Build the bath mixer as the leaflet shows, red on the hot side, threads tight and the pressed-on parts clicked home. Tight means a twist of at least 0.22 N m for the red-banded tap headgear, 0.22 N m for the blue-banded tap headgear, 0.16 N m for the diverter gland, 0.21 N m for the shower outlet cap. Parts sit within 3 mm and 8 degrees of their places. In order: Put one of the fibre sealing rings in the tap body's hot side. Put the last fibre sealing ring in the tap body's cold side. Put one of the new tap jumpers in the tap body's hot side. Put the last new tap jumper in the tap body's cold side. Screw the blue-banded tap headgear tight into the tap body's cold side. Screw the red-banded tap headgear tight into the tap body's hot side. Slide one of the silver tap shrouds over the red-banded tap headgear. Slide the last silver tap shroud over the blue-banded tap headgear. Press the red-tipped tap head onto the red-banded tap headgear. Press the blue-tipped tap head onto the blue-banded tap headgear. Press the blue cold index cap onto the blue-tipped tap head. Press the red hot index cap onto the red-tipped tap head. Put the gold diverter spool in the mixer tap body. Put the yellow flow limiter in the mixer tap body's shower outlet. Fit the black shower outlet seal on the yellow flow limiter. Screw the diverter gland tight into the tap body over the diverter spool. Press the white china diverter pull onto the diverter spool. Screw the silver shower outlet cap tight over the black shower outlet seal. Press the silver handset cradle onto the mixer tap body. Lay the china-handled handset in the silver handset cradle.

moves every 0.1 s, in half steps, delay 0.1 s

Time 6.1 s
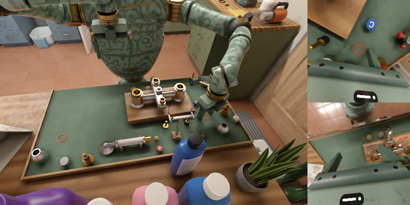C550 R468589382500600501598500517110e396536370 L562634346500600500586500551048e591572411

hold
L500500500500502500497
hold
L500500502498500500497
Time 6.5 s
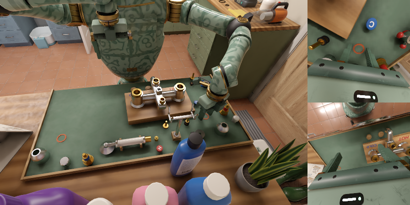C550 R468589382500600501598500517110e396536370 L562634346500600500586500551041e591572411

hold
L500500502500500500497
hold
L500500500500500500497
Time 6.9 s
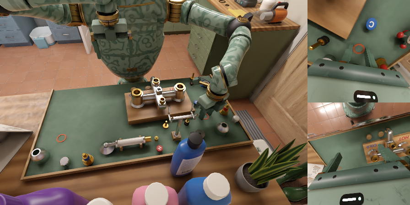C550 R468589382500600501598500517110e396536370 L562634346500600499586500551035e592572411

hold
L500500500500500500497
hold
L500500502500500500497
